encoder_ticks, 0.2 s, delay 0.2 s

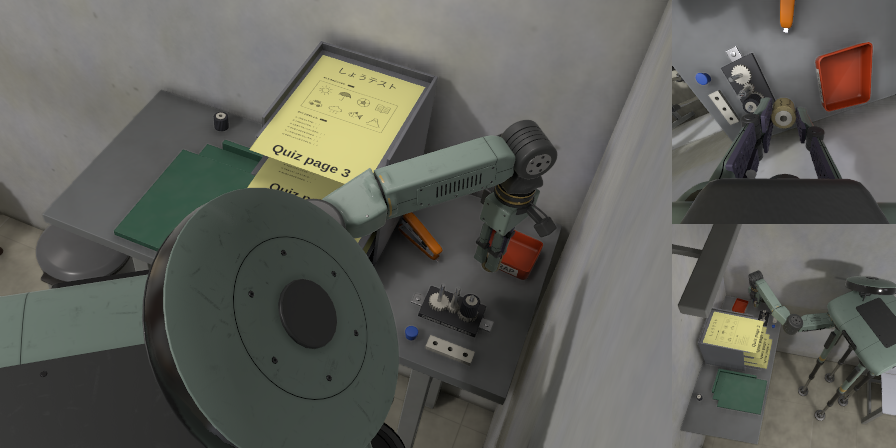R joints -91 106 84 84 74 98 65, 602 410 930, -1 -1 -100, 86 50 -1, 30. Torso joints 596. Base. Camera 73 -364 1982, 19 63 -75, 97 -23 5
1009,3255,3000,3005,2892,3165,2787,30,596,0,0,2048

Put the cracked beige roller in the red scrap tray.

1131,3234,3030,2791,2942,3179,3063,0,596,0,0,2048
